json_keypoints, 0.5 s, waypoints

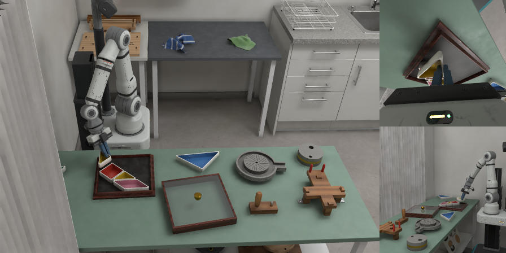R -29 -333 79, 31 -30 -90, 69 72 0, 4. Base. Camera 211 -1860 1419, 8 79 -61, 100 -7 3
{"arm": {"points": [-66.0, -297.7, 187.7, -37.5, -342.3, 79.4, -20.7, -324.7, 79.3]}, "base": [0.0, 0.0, 0.000]}

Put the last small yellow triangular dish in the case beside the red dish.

{"arm": {"points": [-67.1, -297.2, 182.5, -37.3, -340.1, 73.9, -23.4, -325.4, 73.8]}}
